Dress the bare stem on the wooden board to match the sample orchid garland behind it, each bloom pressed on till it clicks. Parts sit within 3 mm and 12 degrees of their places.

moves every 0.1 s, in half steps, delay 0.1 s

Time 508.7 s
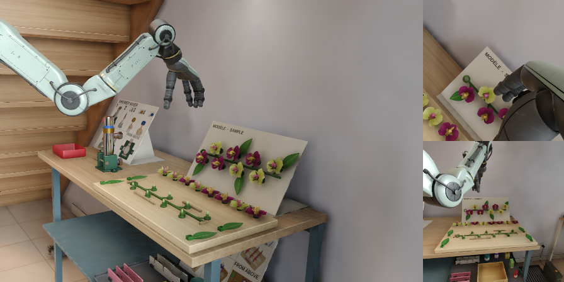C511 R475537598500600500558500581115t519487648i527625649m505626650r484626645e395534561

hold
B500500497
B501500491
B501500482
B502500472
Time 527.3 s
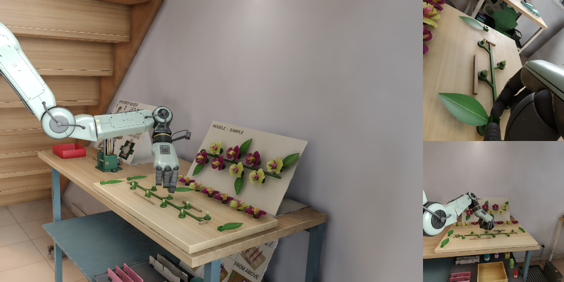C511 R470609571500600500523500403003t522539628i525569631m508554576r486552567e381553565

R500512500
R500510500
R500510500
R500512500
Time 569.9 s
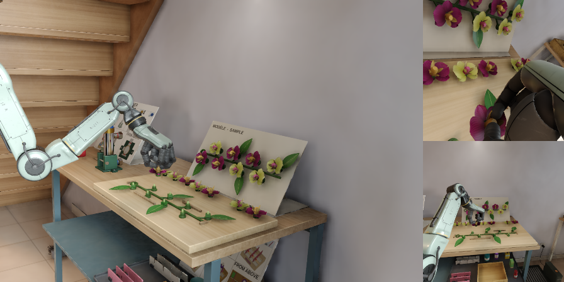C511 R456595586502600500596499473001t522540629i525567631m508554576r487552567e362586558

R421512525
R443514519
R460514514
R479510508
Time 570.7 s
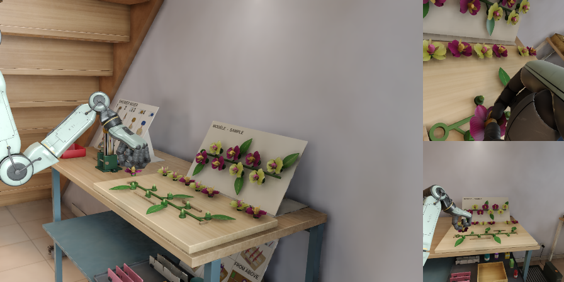C511 R436597592500600500596500473001t522540629i525567631m508554576r487552567e349590555

R500512500500498500500
R498526500500496500500
R498530500
R500524500
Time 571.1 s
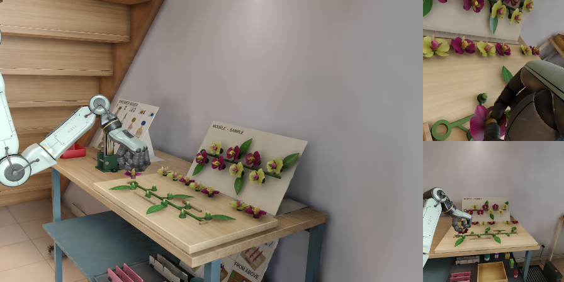C511 R436601592500600500597500475001t522540629i525567631m508554576r487552567e347590554

R500516500
R500512500
R500510500
R500510498
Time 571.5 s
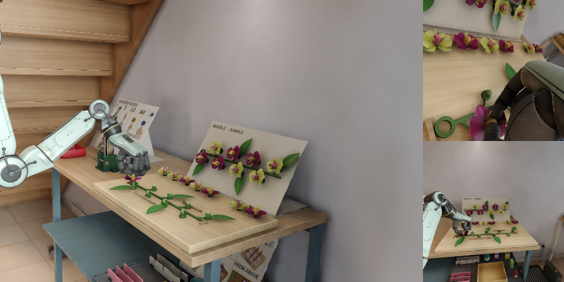C511 R436605593500600500597500475001t522540629i525567631m508554576r487552567e345591552

R500512498
R498514500
R498518500
R498522500
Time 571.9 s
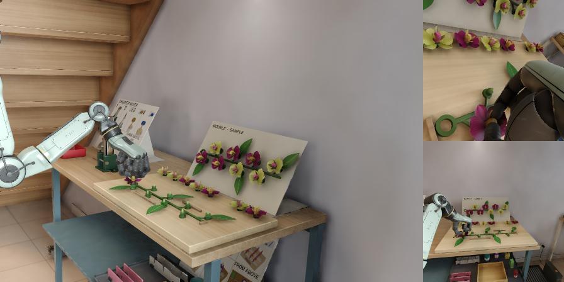C511 R436606592501600500597499475001t522540628i525567630m508554576r487552567e344591552

hold
hold
R500508500
R500498500
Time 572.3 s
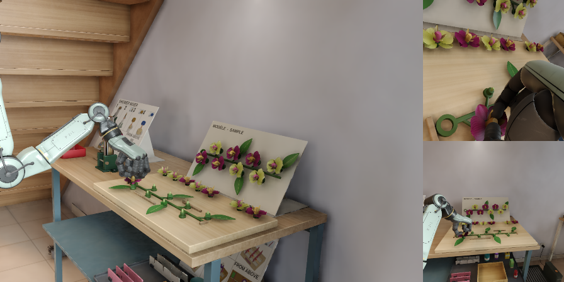C511 R436607592501600500597499475001t522540628i525567630m508554576r487552567e344591551

R500498500
R500498500
hold
hold
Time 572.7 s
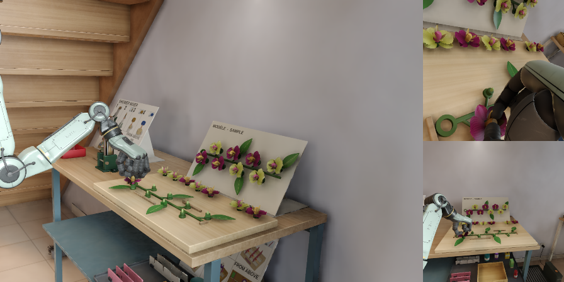C511 R436606592500600500597500475001t522540629i525567631m508554576r487552567e345591552

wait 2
R500500500
Rt500506498i501495498
Rt500502499i500498499
Rt500499500i500501500
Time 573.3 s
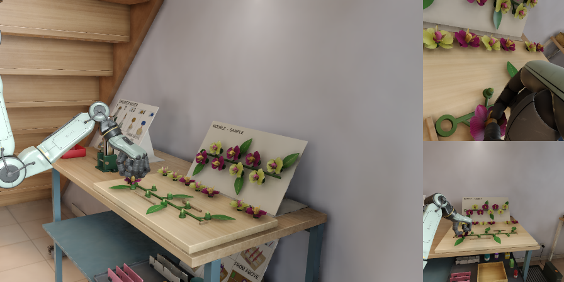C511 R436606592500600500597500475001t522540629i525567631m508554576r487552567e345591552

hold
Rt500499500i500501500
Rt500498500i500502500
Rt500497500i499503500
Rt500494500i499508500m500499503r500499503
Rt500497500m500500507r500498506
Rm500500507r500499506
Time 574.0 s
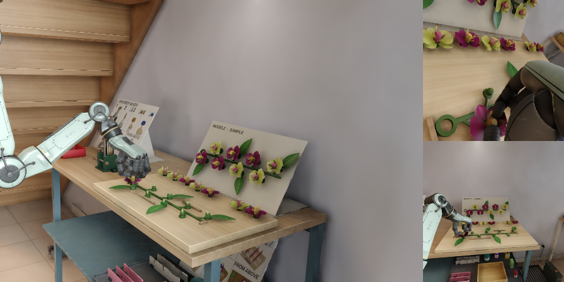C511 R436606592500600500597500475008t522536629i524572631m508553577r487552568e345591552

Rt500502500m500500507r500499506
R500494500m500499506r500499505
R500486500m499499505r500498505
R500476500
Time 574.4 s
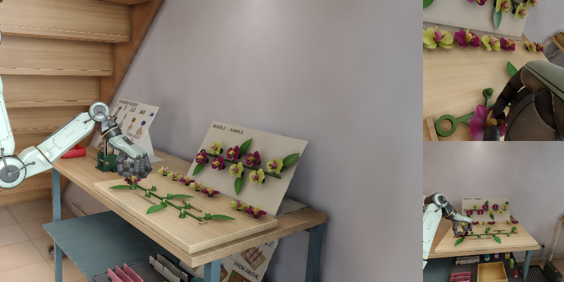C511 R436606592500600500597500475010t522536629i524576631m508553587r487550577e345591552

R500470502t500499500i500501500m500500501
R505472513
R511478526
R519490547
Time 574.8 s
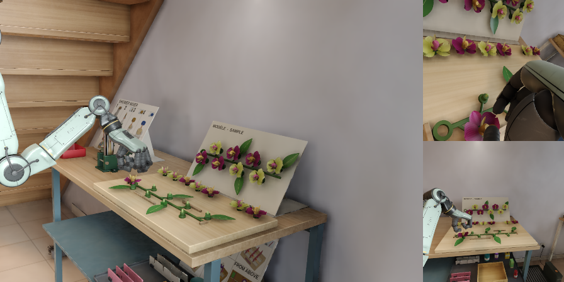C511 R437600593500600500597500475010t522535629i524577631m508552589r487548579e348590554

R527496568
R535500587
R539500600
R540500606502502500500
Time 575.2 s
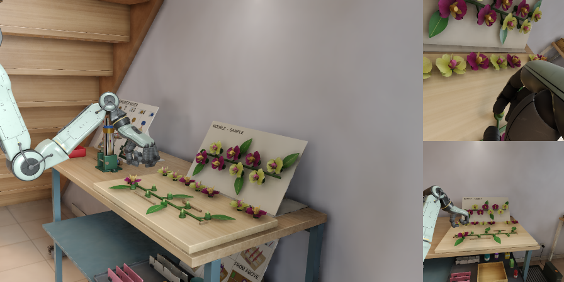C511 R442599607500600500597500475010t522535629i524577631m508552589r487548579e356587564

R540498606
R536498595
R531500580
R523502559
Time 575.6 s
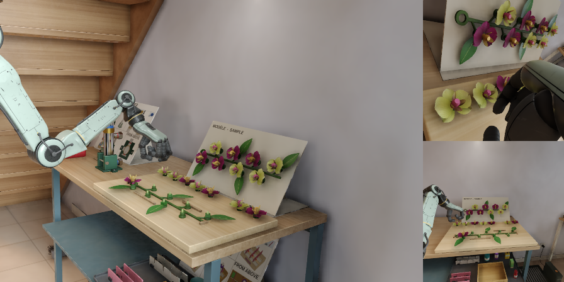C511 R451599630500600499597500474010t522535629i524577631m508552589r487548579e367579579

R515502538
R508502519
hold
R500500500500502500500
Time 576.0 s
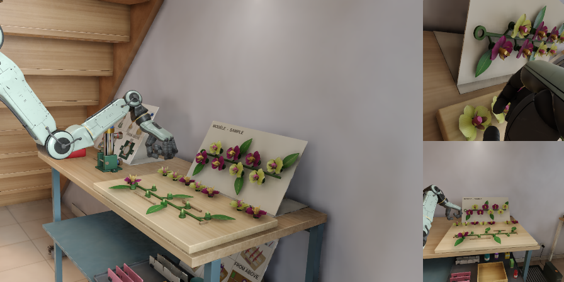C511 R455599639500600500597500474010t522535629i524577631m508552589r487548579e371575585

hold
hold
R510514500
R521528502
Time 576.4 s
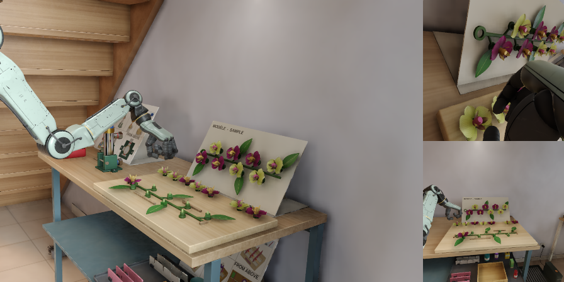C511 R455599639500600500596500473010t522535629i524577631m508552589r487548579e371575585

R521532502
R514532501
R508528500
R502524500
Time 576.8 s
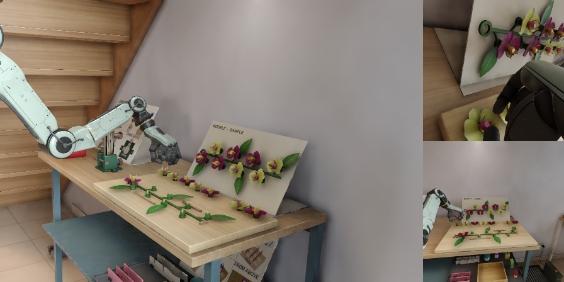C511 R459606640499600500596500473011t522535629i524577631m508552589r487548579e372574585

R500516500
R498512498
R500506500
hold
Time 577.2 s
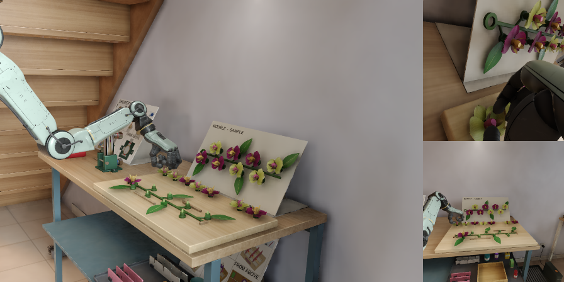C511 R459610640500600500596500473011t522535629i524577631m508552589r487548579e371575584

hold
Rt500502500i500498500
Rt500505500i500495500
hold
Ri500495500
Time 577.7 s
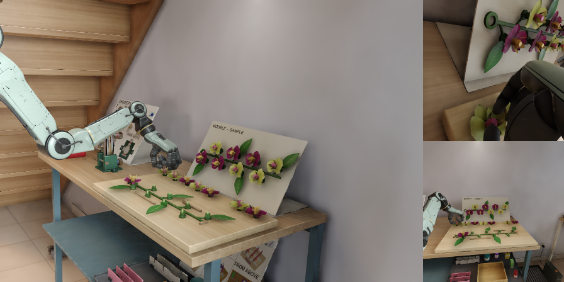C511 R459610640500600500596500473007t522537629i524575631m508552589r487548579e371575584

Ri501495500
Rt500501500i501495500
Rt500503500i501495500
Rt500504500i500495500
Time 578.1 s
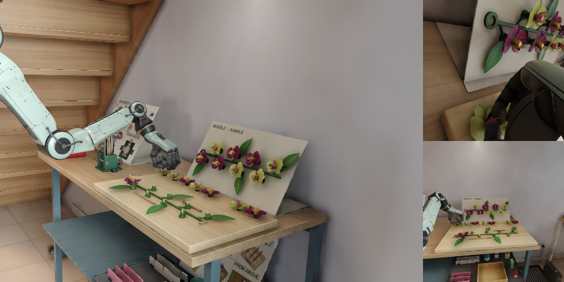C511 R459610640500600500596500473001t522540629i525569631m508552589r487548579e371575584

Rt500500499i500499499
Rt501503498i501497497m500500499r500500499
Rt501505497i501495496m500500496r500500496
Rt501506497
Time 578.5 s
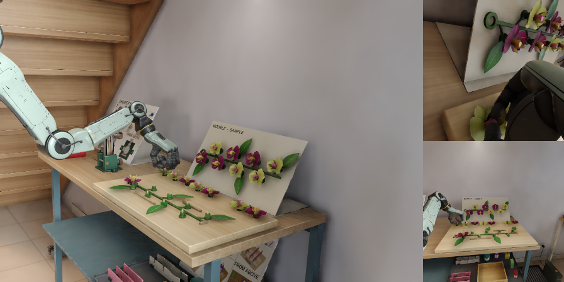C511 R459610640500600500596500473000t522540629i525567631m508552589r487548579e371575584

Rt501507497i501494497m500500496r500500496
Rm500500496r500500497
Rm500500496r500500497
Rm500500496r500501497
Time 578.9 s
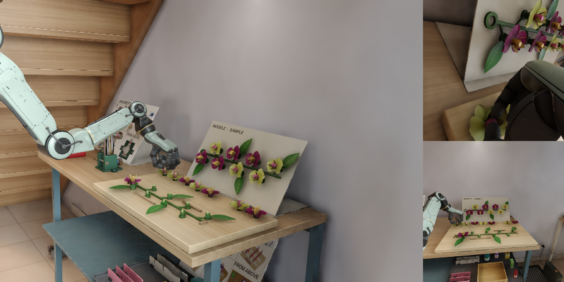C511 R459610640500600500596500473000t522541629i525567631m508552583r487548574e371575584

hold
Rm500500496r500501497
R500492500
R500484500m500501497r500501497
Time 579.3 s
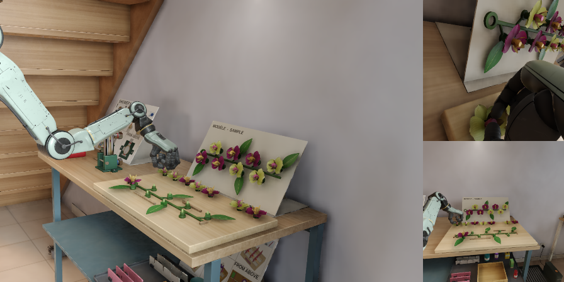C511 R459610640500600500596500473000t522541629i525567631m508552579r487550571e371575584

R500472500
R499462496500498500500
R499454486m500501499r500501499
R498454470
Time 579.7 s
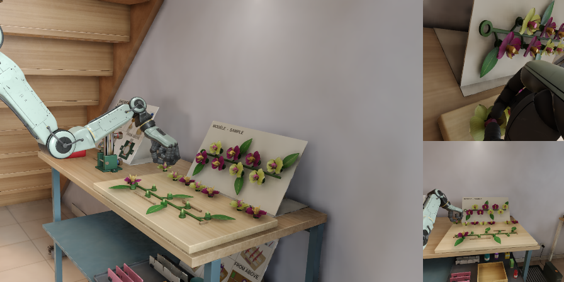C511 R459604640500600500596500474001t522541629i525567631m508553576r487551568e372574585

R496460448
R492470426
R493484408500502500500
R493496396
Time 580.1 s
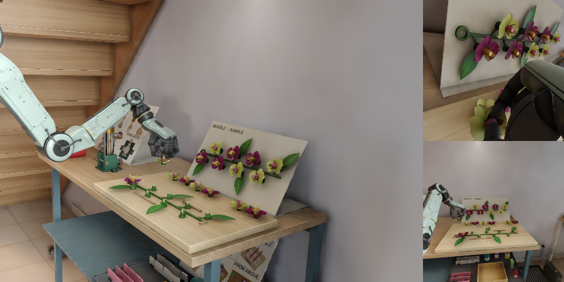C511 R458595629500600500597500474001t522541629i525567631m508554575r487551567e371577580

R491502388
R492502390
R494504403
R495510420
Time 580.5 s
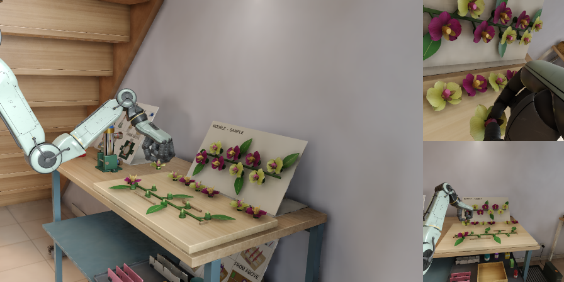C511 R456595605500600501596500473001t522541629i525567631m508554575r487551567e366583567

R495512442498502500500
R497512462
R499508482
R499502494
